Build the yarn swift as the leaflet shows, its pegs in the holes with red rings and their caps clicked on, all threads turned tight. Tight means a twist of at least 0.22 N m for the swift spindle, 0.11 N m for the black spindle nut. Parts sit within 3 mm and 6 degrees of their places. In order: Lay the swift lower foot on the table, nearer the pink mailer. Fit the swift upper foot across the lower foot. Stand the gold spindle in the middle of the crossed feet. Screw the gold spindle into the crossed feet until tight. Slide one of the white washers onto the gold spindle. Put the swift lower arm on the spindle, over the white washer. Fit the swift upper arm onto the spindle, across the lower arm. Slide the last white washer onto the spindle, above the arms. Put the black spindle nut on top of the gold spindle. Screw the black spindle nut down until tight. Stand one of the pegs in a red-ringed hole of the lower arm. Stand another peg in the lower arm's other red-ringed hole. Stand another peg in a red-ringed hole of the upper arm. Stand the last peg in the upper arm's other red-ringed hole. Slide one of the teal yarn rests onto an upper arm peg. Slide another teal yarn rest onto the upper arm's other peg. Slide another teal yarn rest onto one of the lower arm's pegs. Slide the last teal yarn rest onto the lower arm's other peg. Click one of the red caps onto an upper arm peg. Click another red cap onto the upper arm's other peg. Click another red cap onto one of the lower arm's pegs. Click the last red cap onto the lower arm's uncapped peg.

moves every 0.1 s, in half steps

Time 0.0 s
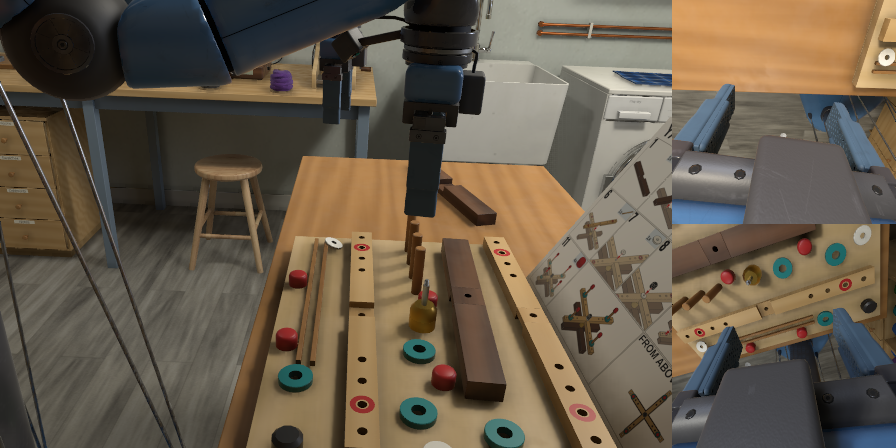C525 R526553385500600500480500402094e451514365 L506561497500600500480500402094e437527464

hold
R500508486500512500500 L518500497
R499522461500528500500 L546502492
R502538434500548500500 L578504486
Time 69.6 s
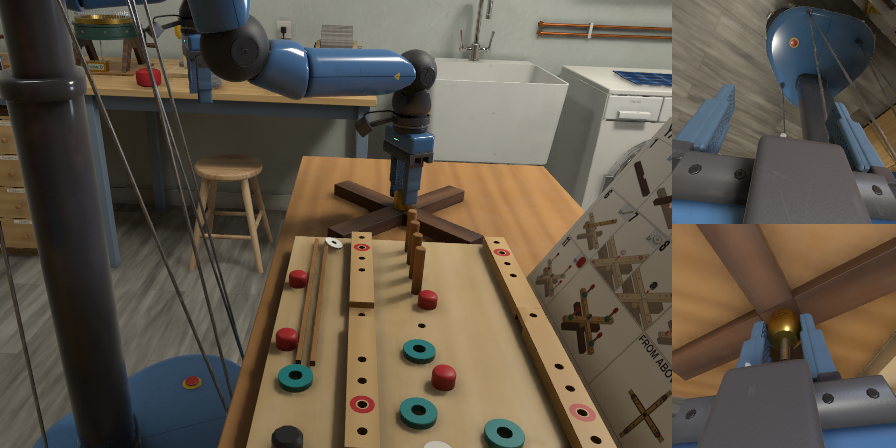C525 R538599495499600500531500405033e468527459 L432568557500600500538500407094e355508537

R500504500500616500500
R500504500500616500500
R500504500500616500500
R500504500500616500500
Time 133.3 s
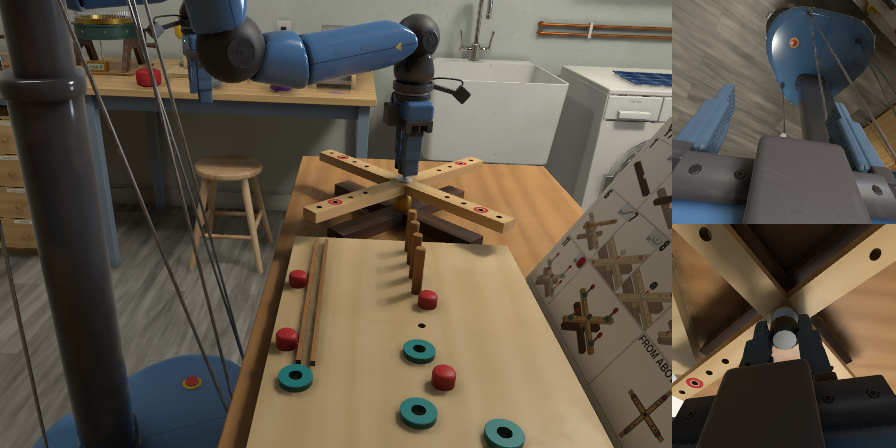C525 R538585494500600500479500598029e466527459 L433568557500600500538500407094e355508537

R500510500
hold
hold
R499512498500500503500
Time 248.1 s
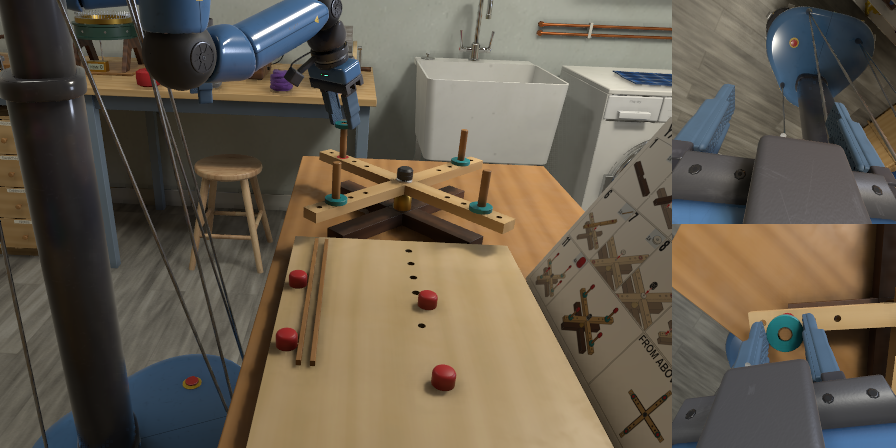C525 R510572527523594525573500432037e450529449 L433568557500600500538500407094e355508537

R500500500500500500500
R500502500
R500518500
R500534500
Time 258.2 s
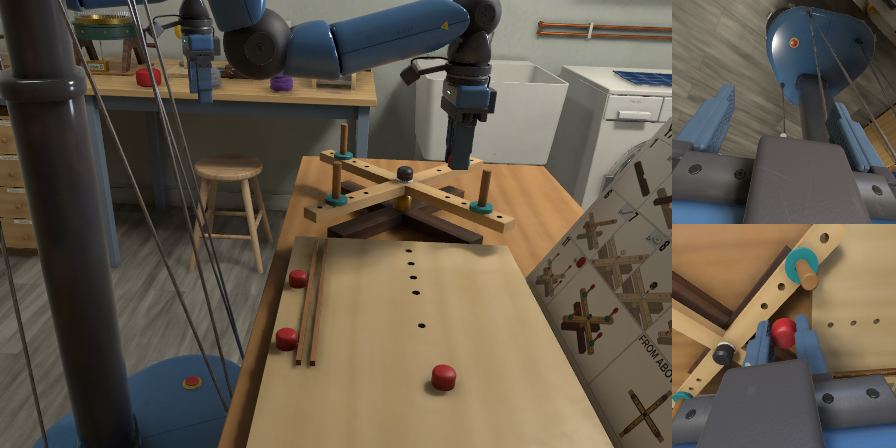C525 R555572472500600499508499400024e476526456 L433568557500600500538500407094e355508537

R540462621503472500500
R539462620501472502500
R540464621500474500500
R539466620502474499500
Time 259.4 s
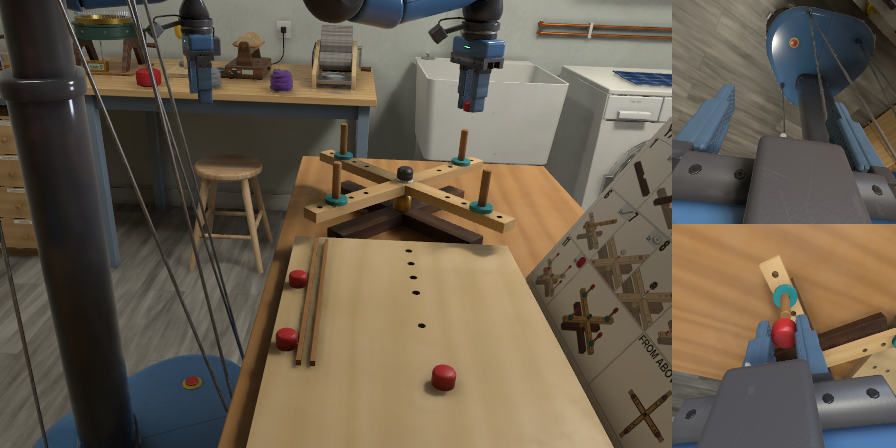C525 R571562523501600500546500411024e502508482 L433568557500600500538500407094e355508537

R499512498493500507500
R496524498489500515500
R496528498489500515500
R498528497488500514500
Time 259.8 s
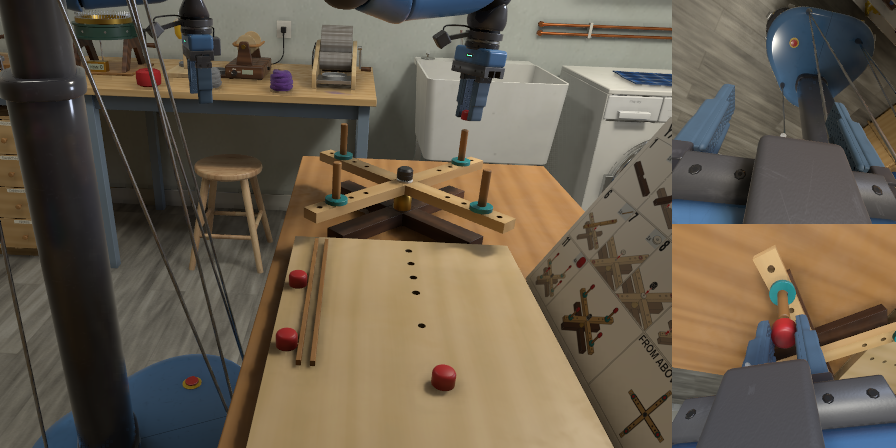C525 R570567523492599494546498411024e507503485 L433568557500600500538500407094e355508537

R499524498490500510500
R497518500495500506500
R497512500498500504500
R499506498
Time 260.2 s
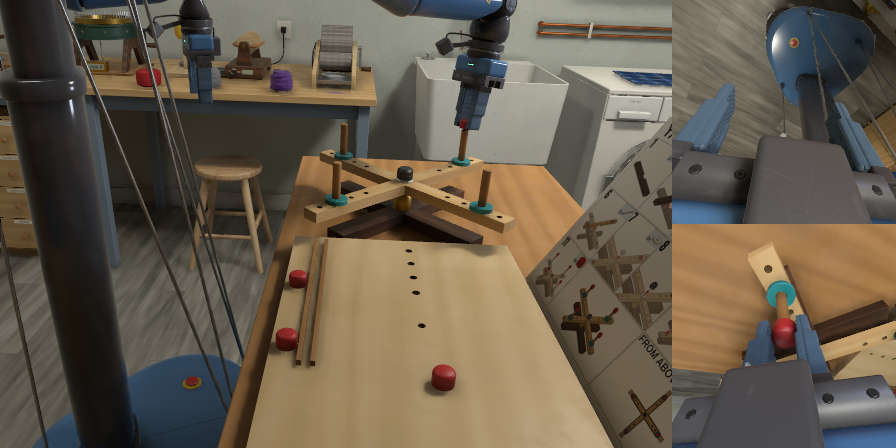C525 R570571522486598488546496411024e511497488 L433568557500600500538500407094e355508537

R498502497502500499500
R497502495504500495500
R498504497511500487500
R499504498516500481500
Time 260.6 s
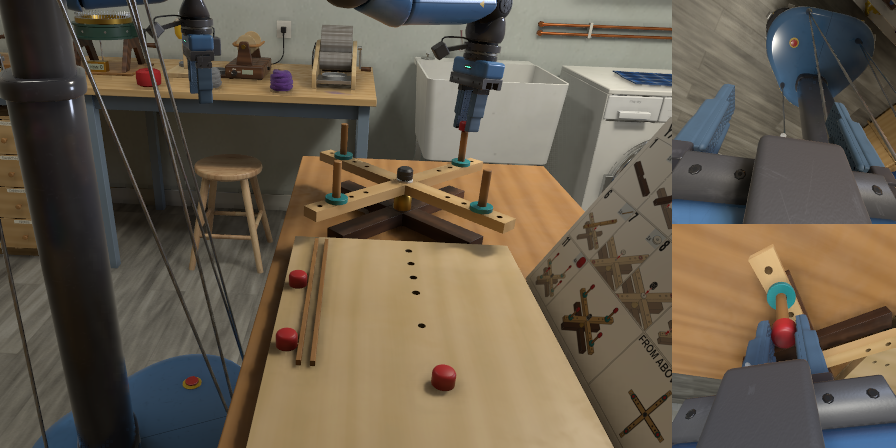C525 R570572522493600494546498411024e507503485 L433568558500600500538500407094e355508537

R497504500513500483500
R498506501509500489500
hold
hold
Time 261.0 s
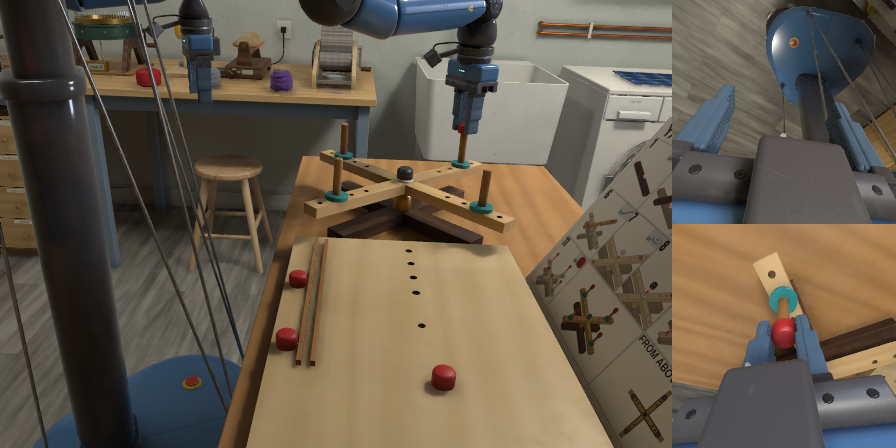C525 R569573522500600500546500411024e501509481 L432568557500600500538500407094e355508537

R501500502500500500500
hold
hold
R499496498
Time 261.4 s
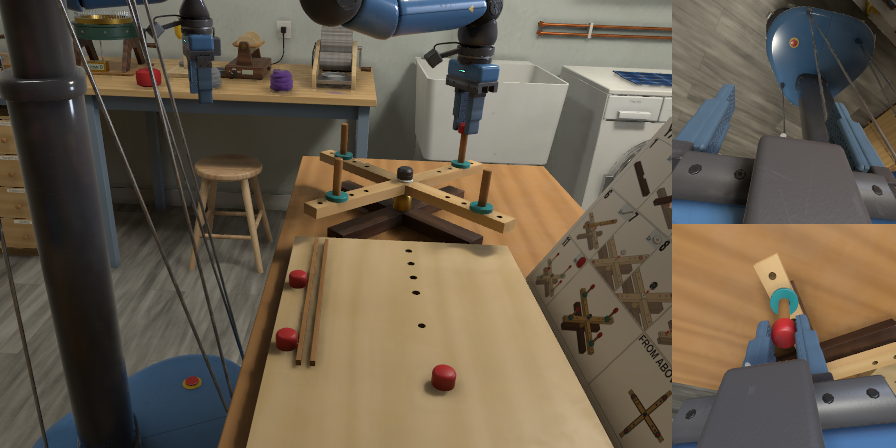C525 R570573522500600500546500411024e501509481 L433568557500600500538500407094e355508537

R500492500
R500492500
R500492500
hold
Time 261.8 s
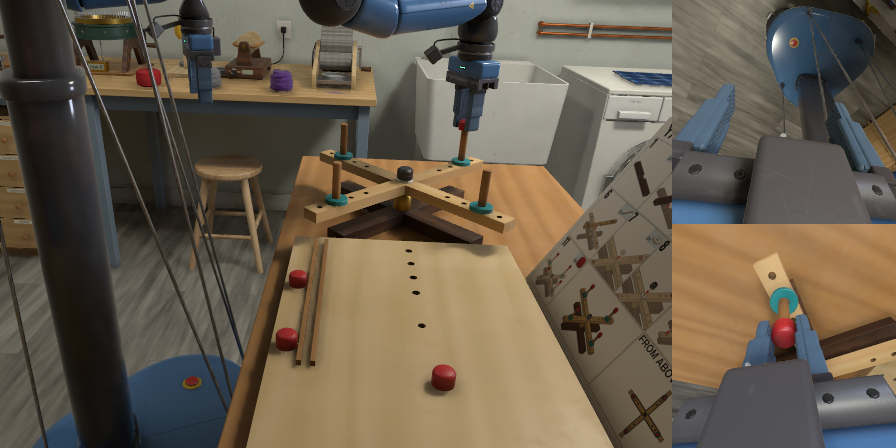C525 R570571522500600500546500411024e501509481 L433568557500600500538500407094e355508537

hold
hold
R503478500
R504460502
R508458504
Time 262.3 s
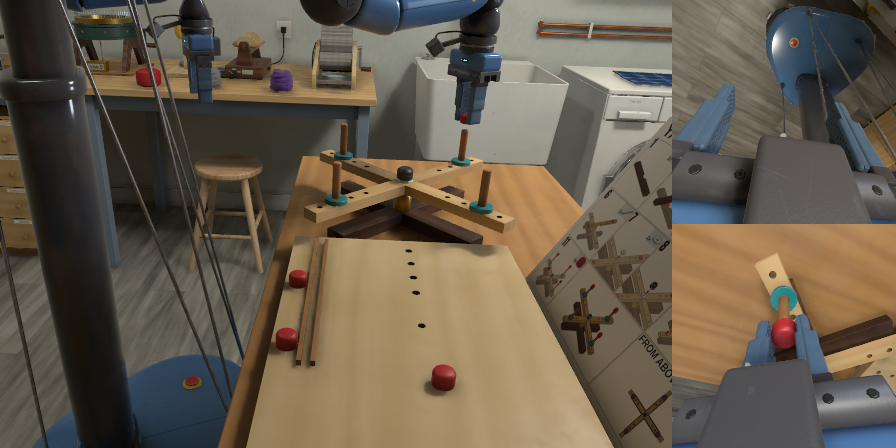C525 R570567522500600500546500411024e501509481 L433568557500600500538500407094e355508537

R509466506
R507480503
hold
hold
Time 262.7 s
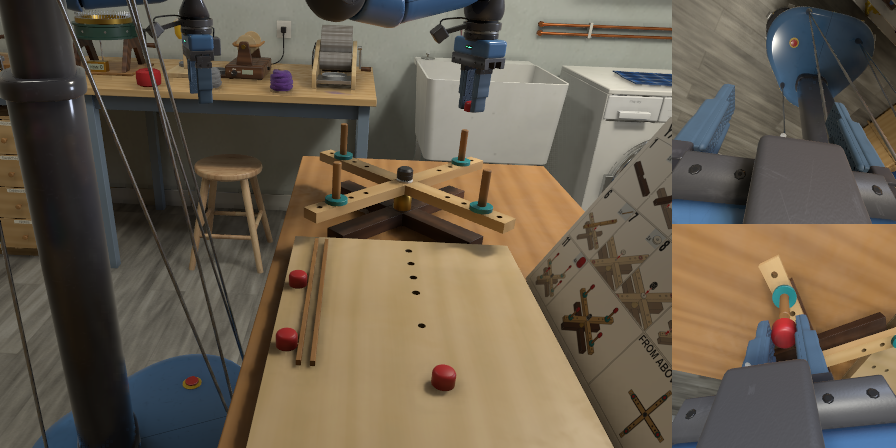C525 R571562523500600500546500411024e503507482 L433568557500600500538500407094e355508537

hold
R497512500495502506500
R494524499489500513500
R496528501488500514500
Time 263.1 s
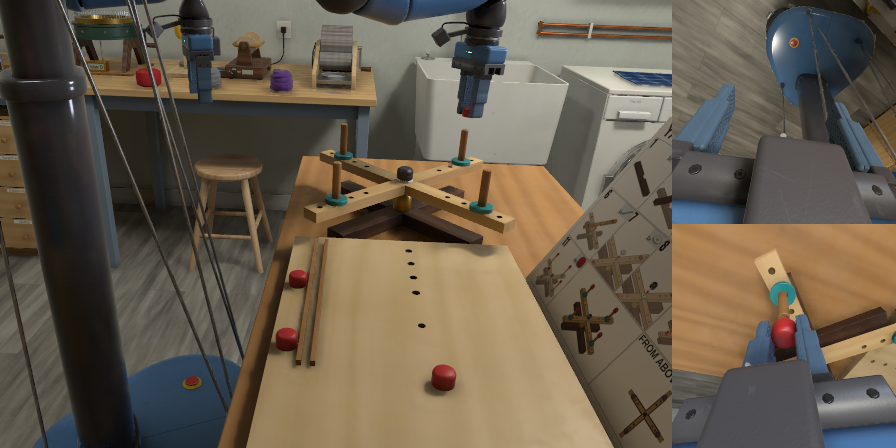C525 R571566523494600495546498411024e505505484 L433568557500600500538500407094e355508537

R497528500488500514500
R499524498491500511500
R500518500495500506500
R497512500498500504500
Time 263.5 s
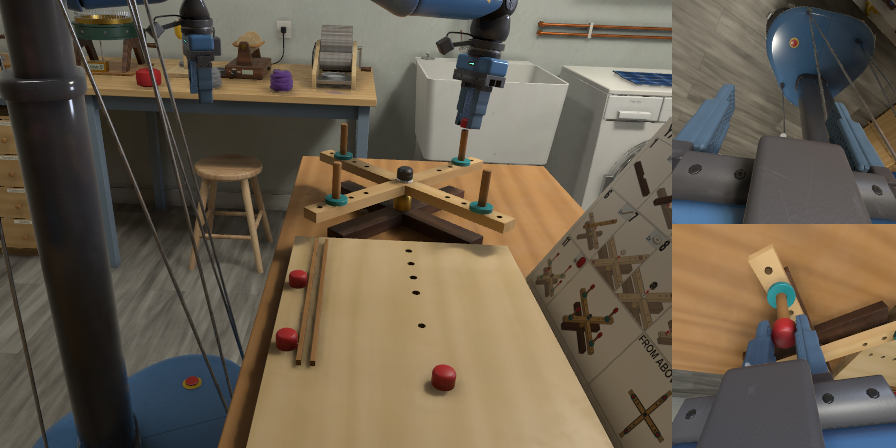C525 R570571523487598488546496411024e511497488 L433568558500600500538500407094e355508537

R497506500
R498502497502500499500
R497500495504500495500
R498504497511500487500
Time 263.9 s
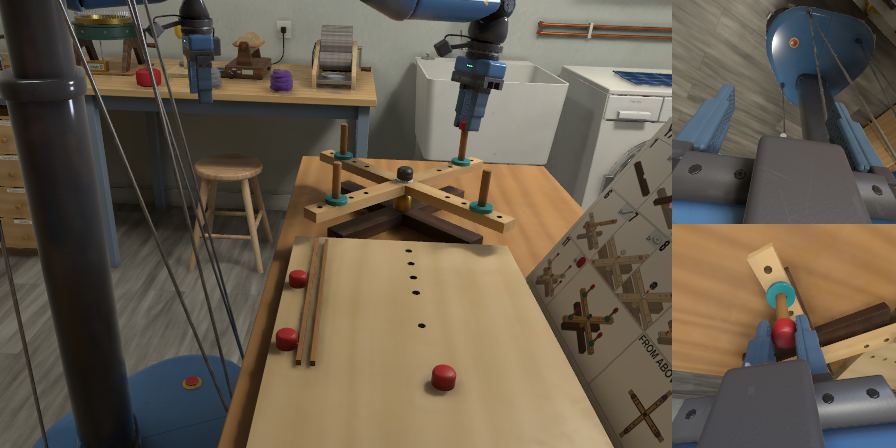C525 R570572522489599491546497411024e510499487 L433568557500600500538500407094e355508537

R499504498516500481500
R499504498513500483500
R498506501509500489500
hold
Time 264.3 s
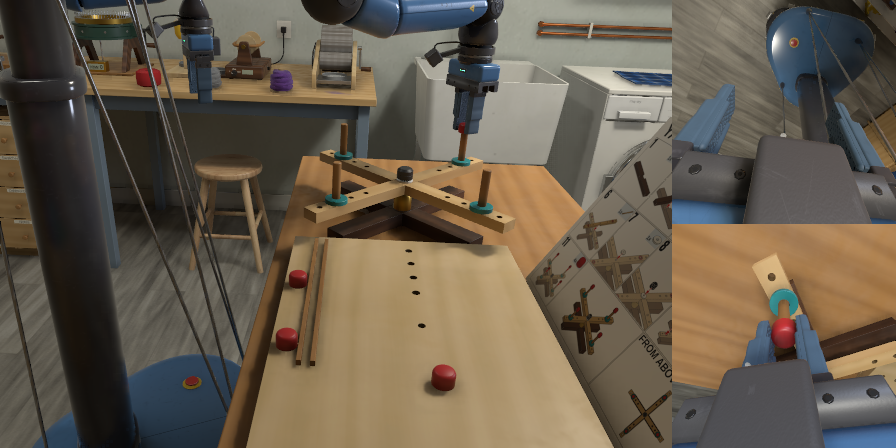C525 R569573522500600500546500411024e502508481 L432568557500600500538500407094e355508537

R501502502
hold
hold
R500512500
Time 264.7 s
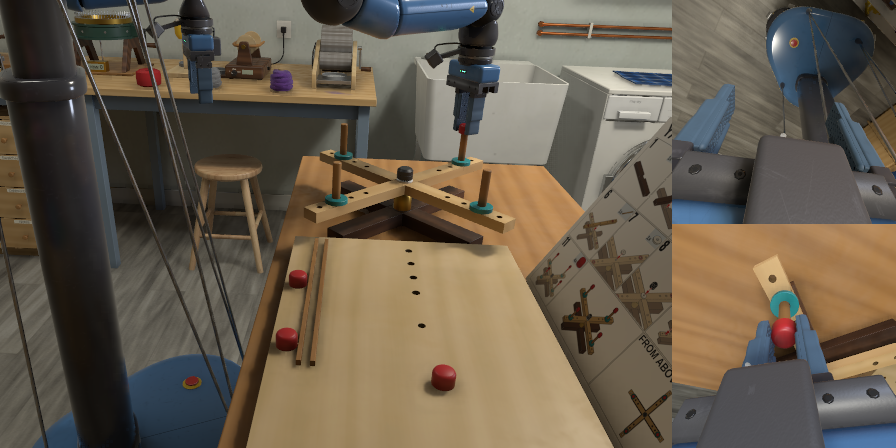C525 R570573522500600500546500411024e502509481 L433568558500600500538500407094e355508537

R499524498
R500526500
R500526500
R500528500
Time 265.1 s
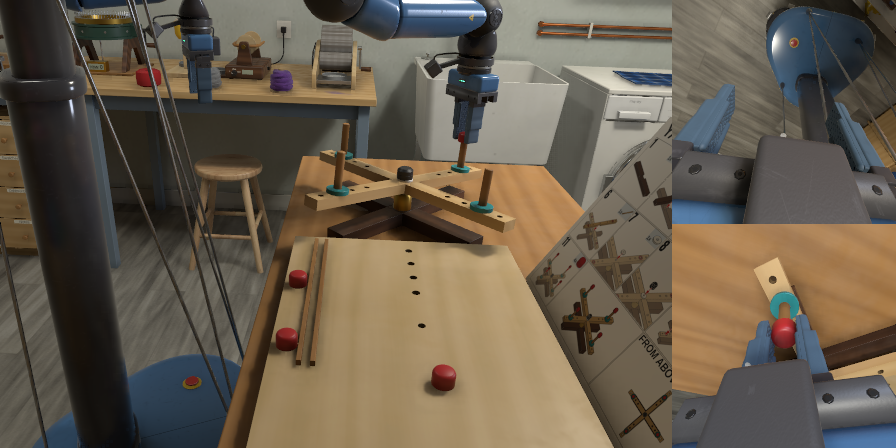C525 R570577522500600500546500411024e502508482 L432568557500600500538500407094e355507537

R496534498500500500500
R495534496
hold
R493528493
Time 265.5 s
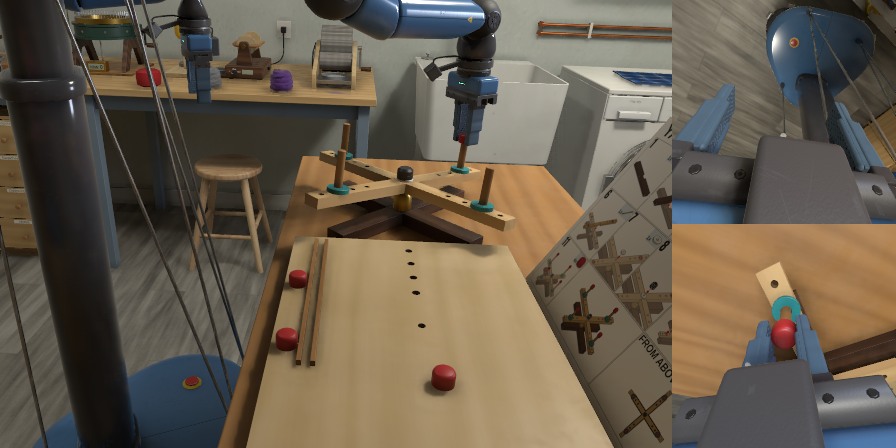C525 R571579523502600501546500411024e503507482 L432568557500600500538500407094e355507537

hold
R491526491
R491518491
R491510491
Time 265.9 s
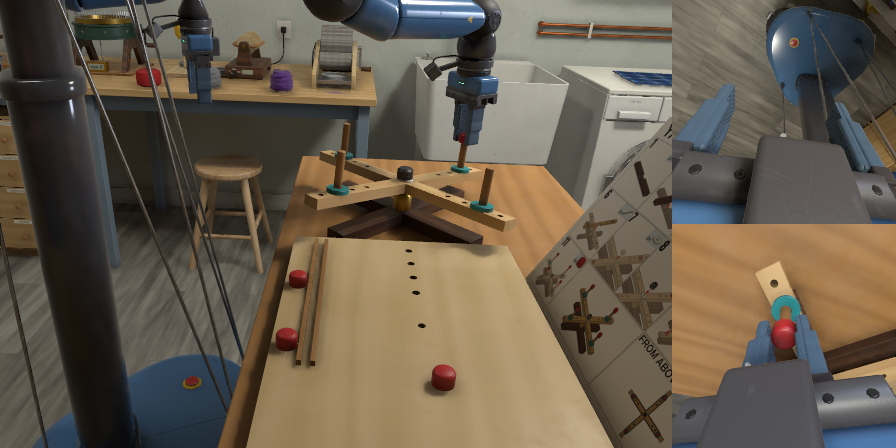C525 R571578523501600501546500411024e503508482 L432568557500600500538500407094e355508537

R493504493
R495498496
R496492498
R498486497
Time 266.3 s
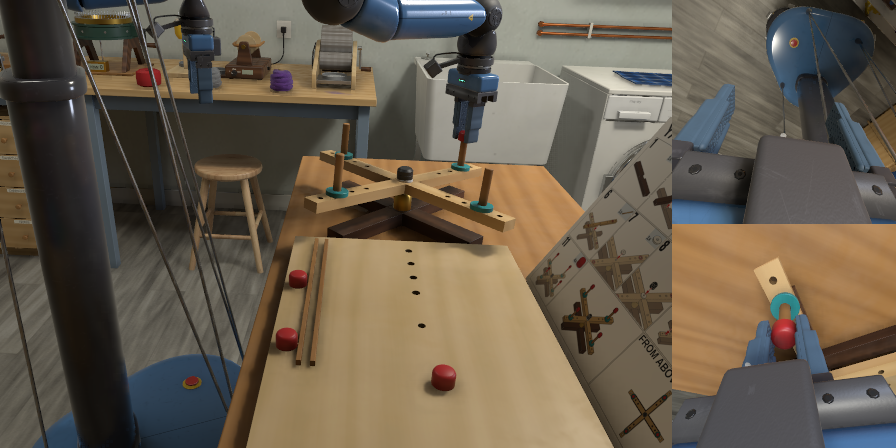C525 R570577522500600501546500411024e502509481 L433568557500600500538500407094e355508537

R498482497
R497482500
R497488500
R496496498500500500510
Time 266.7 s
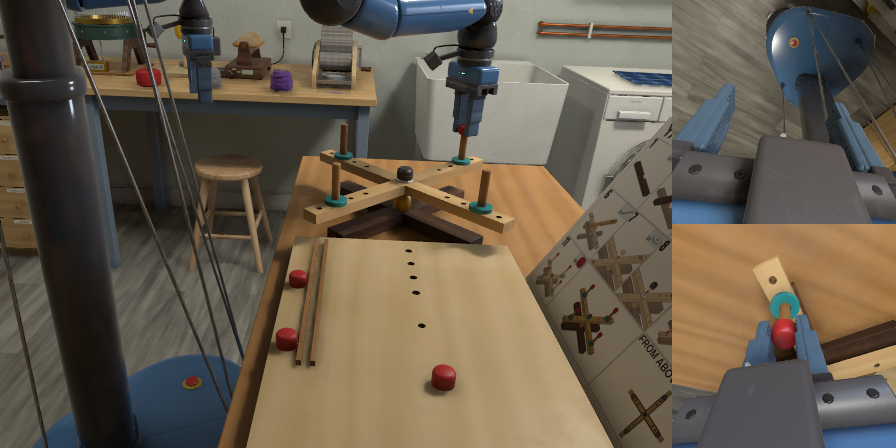C525 R570574522500600500546500411024e501509481 L433568557500600500538500407094e355508537

R499500498500500500503
hold
hold
R499498498500500500518
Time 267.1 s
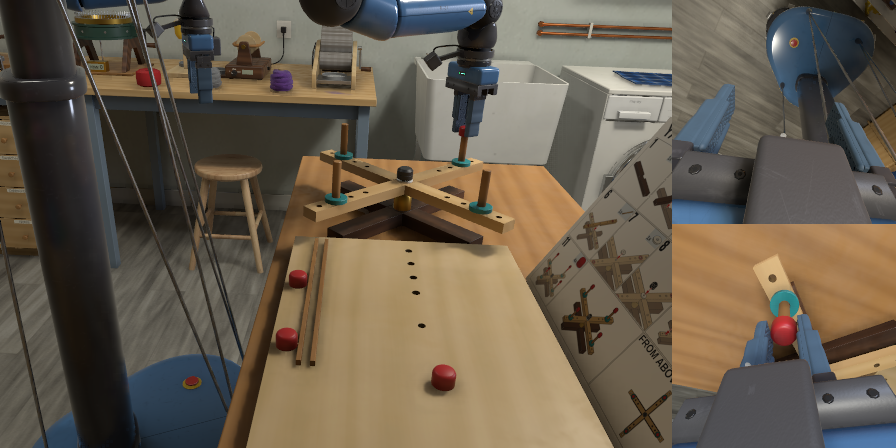C525 R570574522500600500546500411027e501509481 L433568557500600500538500407094e355508537

hold
hold
hold
hold
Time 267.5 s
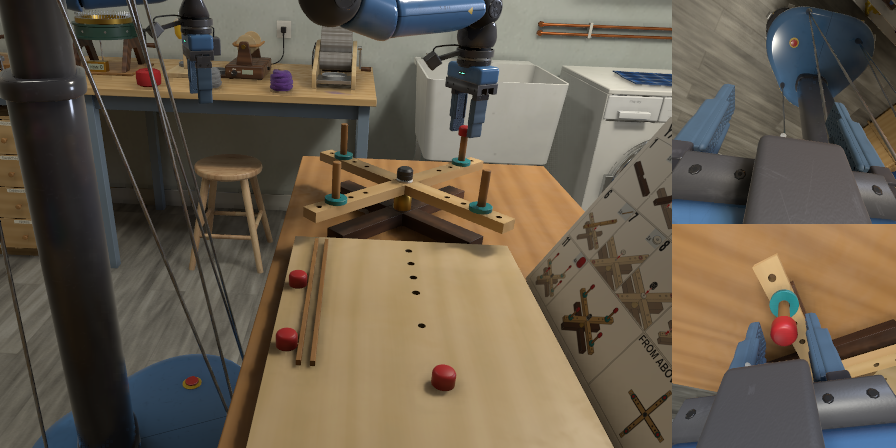C525 R570574522500600501546500411042e501509481 L433568557500600500538500407094e355508537

hold
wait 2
R495474493
R489448481498502501500
R471446452500506503500
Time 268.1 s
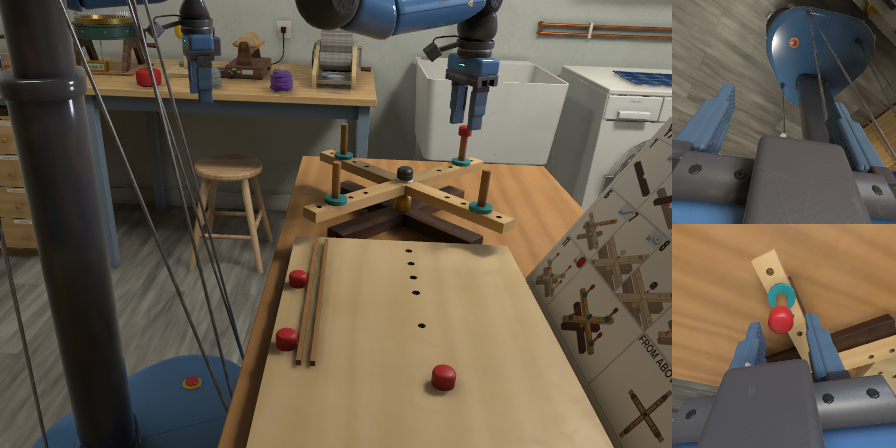C525 R569568520500600500545500411042e499511479 L433568557500600500538500407094e355508537

R451456422500508503500
R439478401501510504500
R435496392499512506500
R434510390499514506500
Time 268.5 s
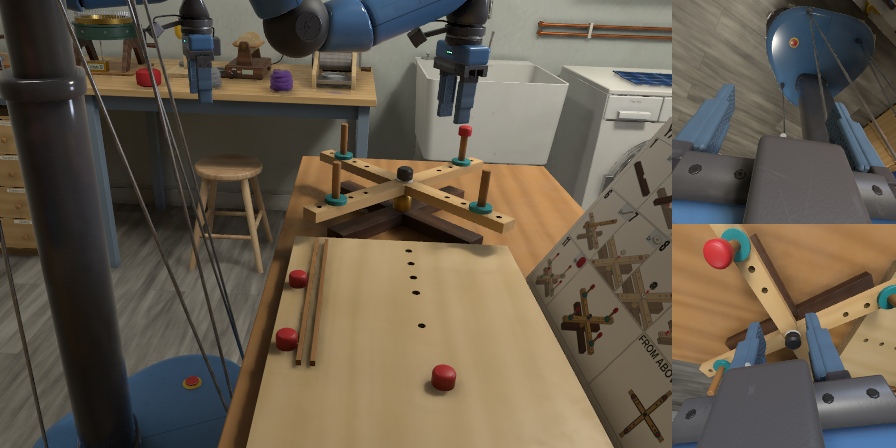C525 R556562500498600501538501408042e487521467 L433568557500600500538500407094e355508537

R435518392499514506500
R435522392499512506500
R433526393498512504500
R433528393498512504500
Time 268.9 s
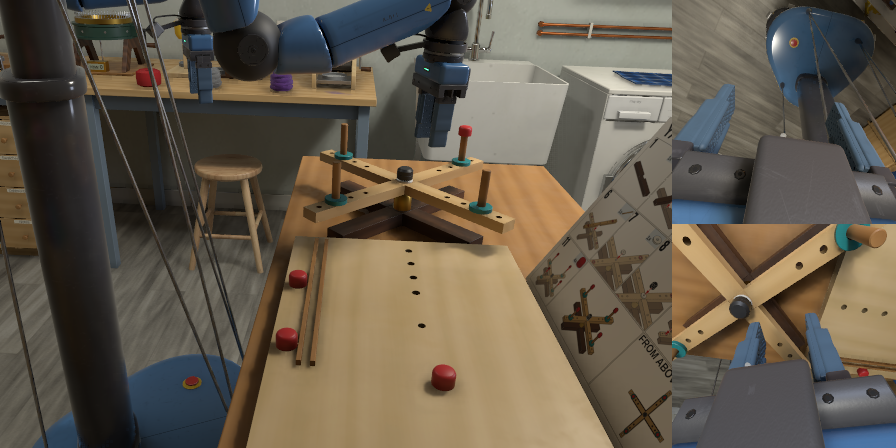C525 R542567476495600501529503404042e470527456 L433568557500600500538500407094e355508537

R435528392499512506489
R436526393497512507500
R436526393496512505500
R435528392498512504500
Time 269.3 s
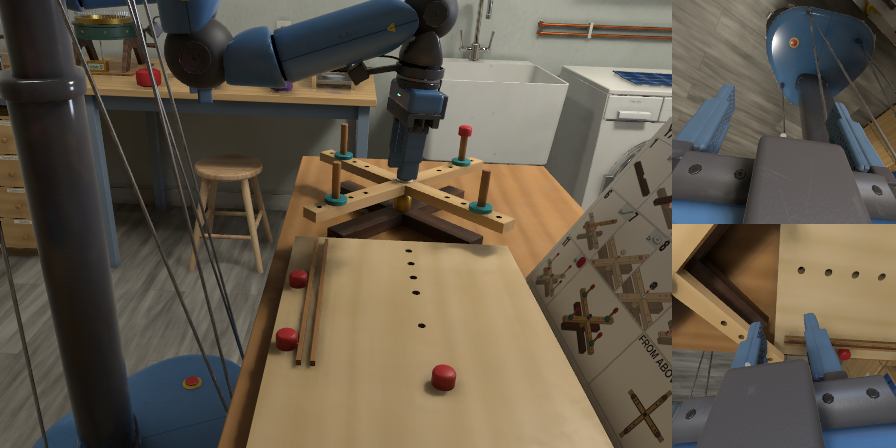C525 R528572452491600501520503402032e455529452 L433568557500600500538500407094e355508537

R433528393498512504500
R434528395496512505500
R434528395496512505500
R435528392496512505500
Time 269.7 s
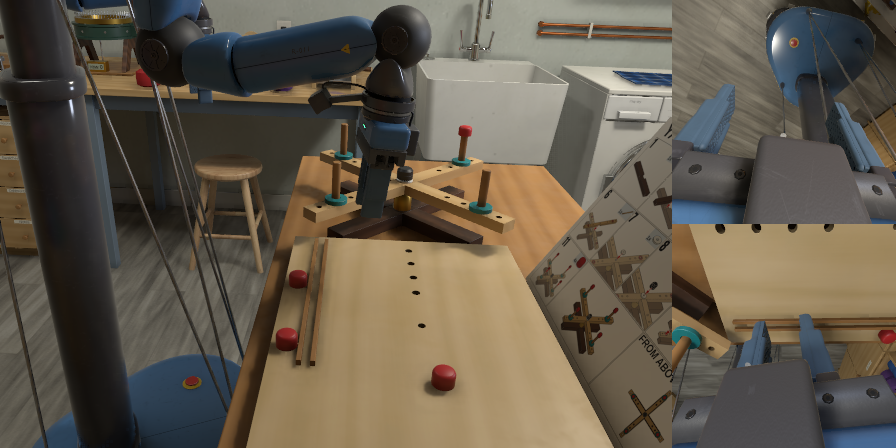C525 R514578429488599502511503401031e446529454 L433568557500600500538500407094e355508537

R435528392496512505500
R436528393496512505500
R436528393496512505500
R437526395496510505500
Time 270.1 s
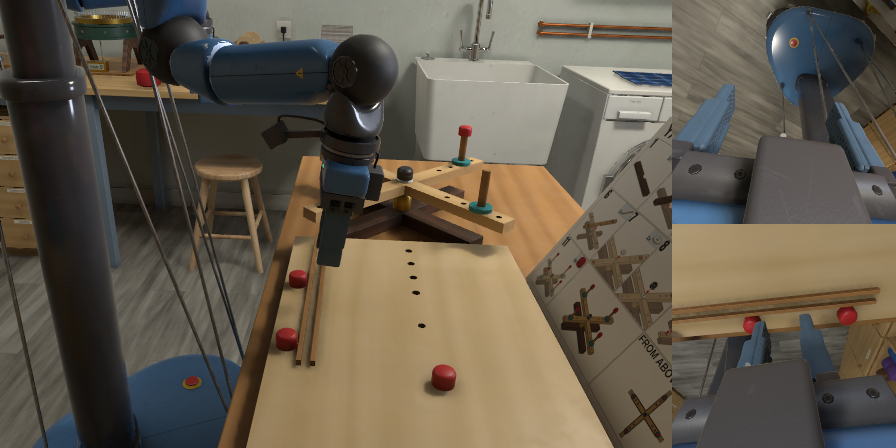C525 R500584405485599502501502400031e448529456 L433568557500600500538500407094e355508537

R439524401496510505500
R451518422498508504500
R467512447497506502500
R485506472
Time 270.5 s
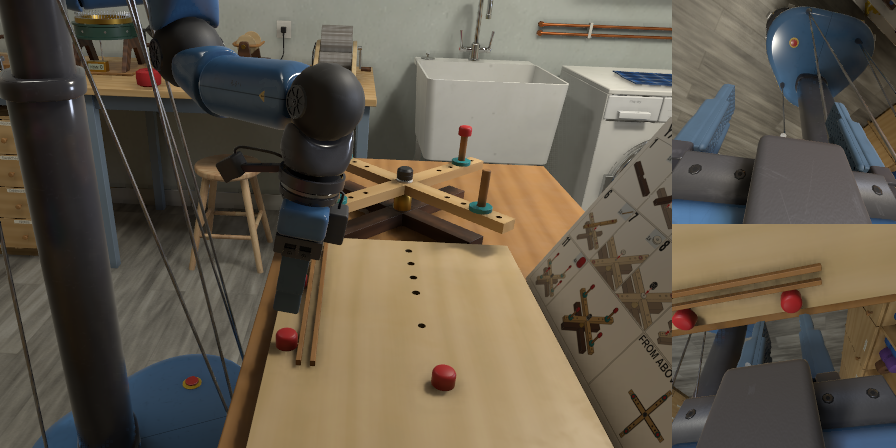C525 R490589388483599502495501400031e453529452 L433568557500600500538500407094e355508537

R494502492
R499500498
hold
R500504500
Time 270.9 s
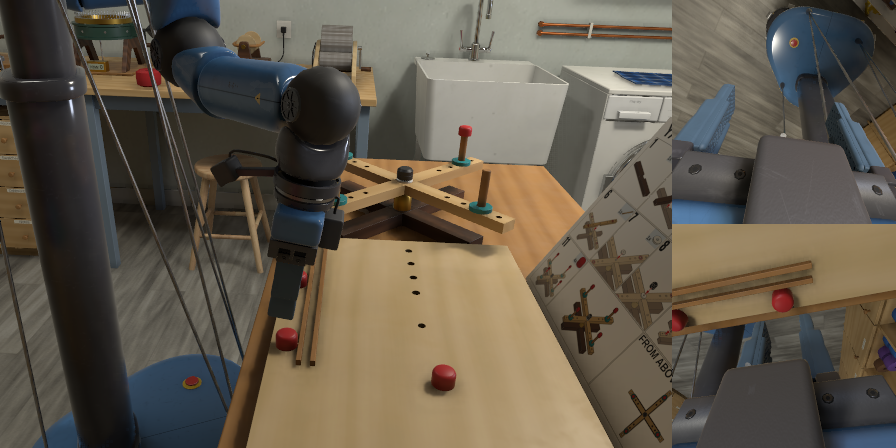C525 R489589387483599501495500400031e453529451 L433568557500600500538500407094e355508537

R502532499
R504558499
R503556500
R500542500
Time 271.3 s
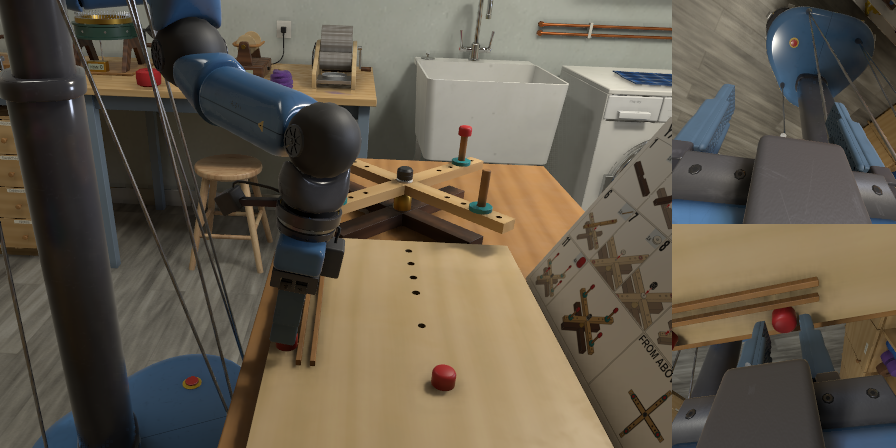C525 R490599387483598501495500400031e454529451 L433568557500600500538500407094e355508537

R500522500
hold
hold
R500498500500500500469
hold
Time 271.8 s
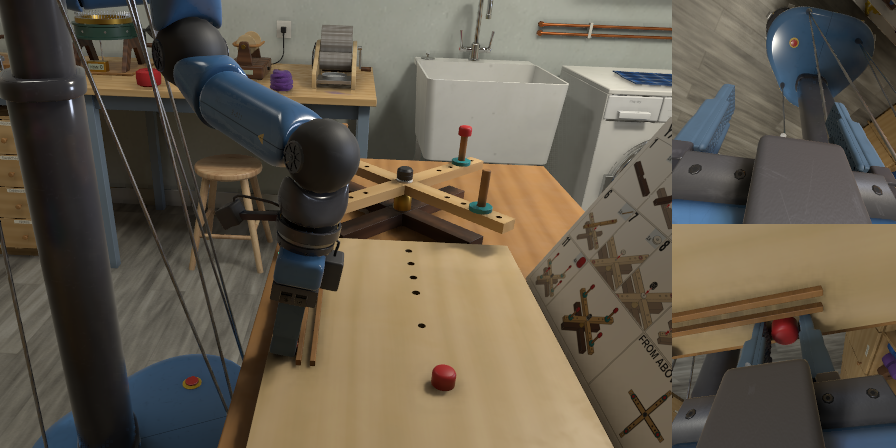C525 R490601387483599501495500400031e454529450 L433568557500600500538500407094e355508537

hold
hold
hold
hold
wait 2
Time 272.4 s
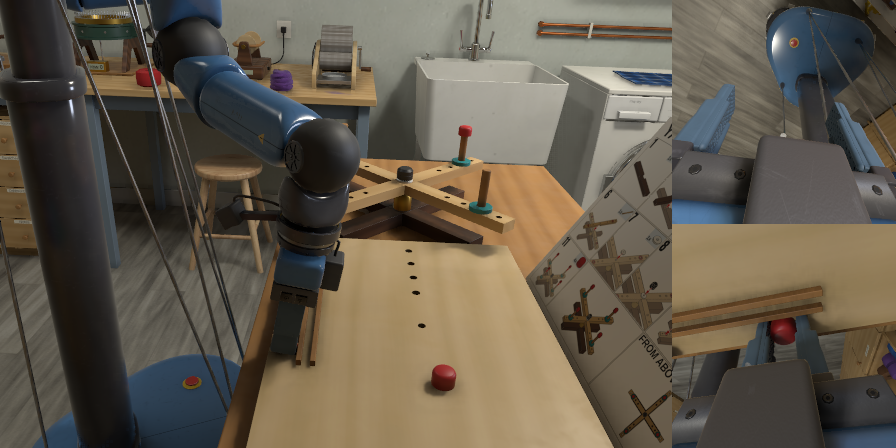C525 R490601387483599501495500400025e454529450 L433568557500600500538500407094e355508537

R505472504500502500500
R512444513500506500500
R527440535500514500500
R540450552499522498500
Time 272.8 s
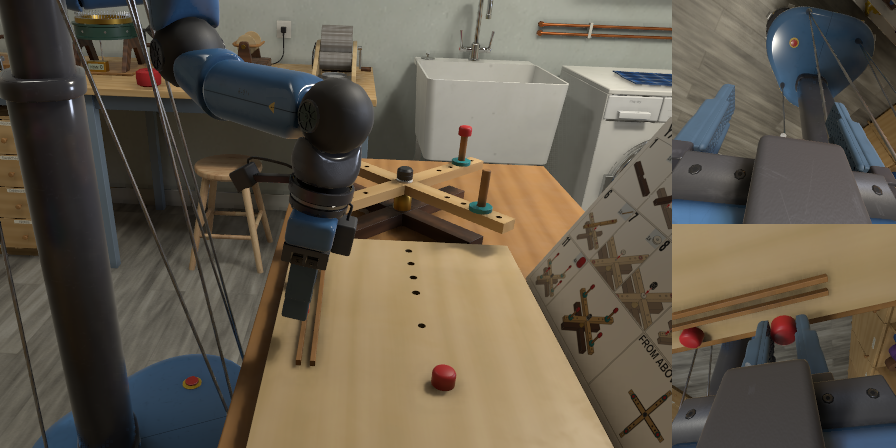C525 R494591392483599501487499401025e453529452 L433568557500600500538500407094e355508537

R537470548499520498500
R530486538502514499500
R533494543502518499500
R542498551500522497500
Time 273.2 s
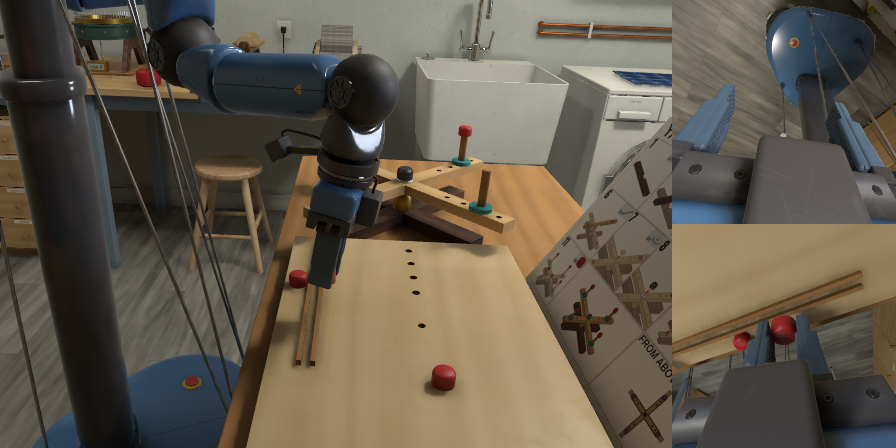C525 R502587403484599503473499404025e451529453 L433568557500600500538500407094e355508537

R536512543500518497500
R524524530502512499500
R512516516
R503504505500502500500
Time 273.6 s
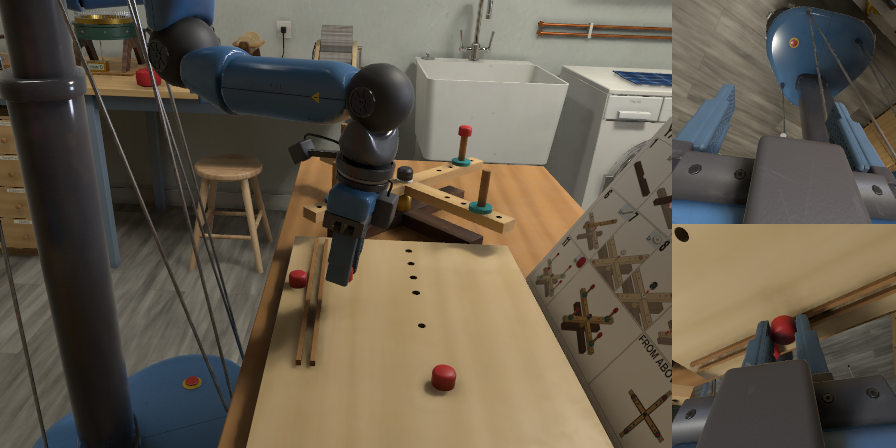C525 R507591408485599505465500406025e451529453 L433568557500600500538500407094e355508537

hold
hold
hold
B498496500
R500500500 B495489500
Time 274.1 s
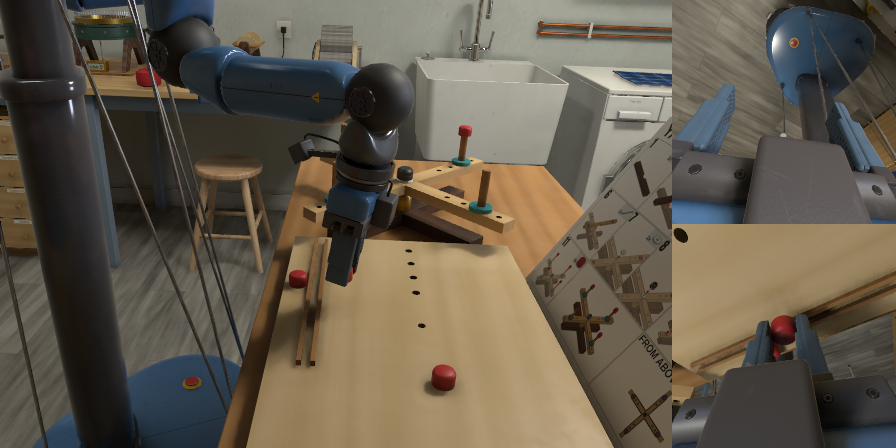C525 R506591408485599505465499406025e451529452 L433568557500600500538500407094e355508536

B491481500
B488475500
B485470500
B483466500
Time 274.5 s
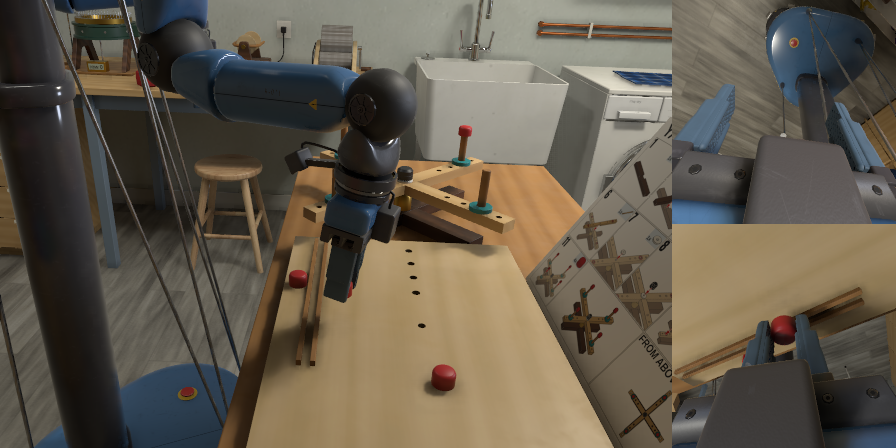C525 R506591396485599505465499406025e450529441 L432568546500600500538500407094e355508524

B481463500
B481463500
B482464500
B484466500
